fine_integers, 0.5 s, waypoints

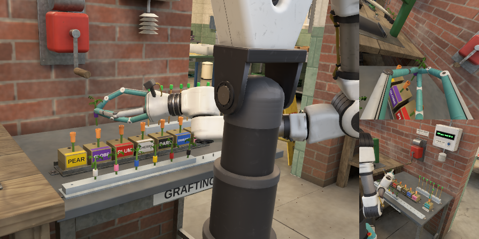R 453 134 165, 67 72 -17, 74 -66 11, 0, tips 0 -8 198, 0 1 198, -8 5 198. Camera -446 414 401, 83 -49 -27, -50 -86 5
45320,13418,16489,-18826,-9444,-16669,0,0,-840,19822,21,106,19831,-779,528,19827

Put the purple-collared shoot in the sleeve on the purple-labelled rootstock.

45330,13116,15675,-19428,-8621,-15324,0,0,-387,19652,-578,-308,19528,-188,108,19624
